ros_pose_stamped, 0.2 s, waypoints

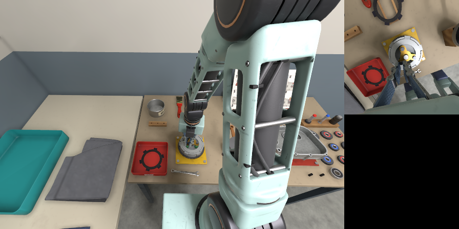R 346 68 120, 0 0 -100, -15 -99 0, 10. Base. Camera -4 136 753, 63 1 -77, 2 -100 0
pose: {position: {x: 0.3456, y: 0.0681, z: 0.1204}, orientation: {x: -0.997, y: 0.077, z: 0.000, w: 0.001}}
gripper: {position: 0.0102}
base: {forward: 0.0000, left: 0.0000, turn_left: 0.000}

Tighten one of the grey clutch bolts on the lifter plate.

pose: {position: {x: 0.3488, y: 0.0731, z: 0.1203}, orientation: {x: -0.876, y: 0.482, z: 0.000, w: 0.000}}
gripper: {position: 0.0072}
base: {forward: 0.0001, left: -0.0005, turn_left: 0.000}
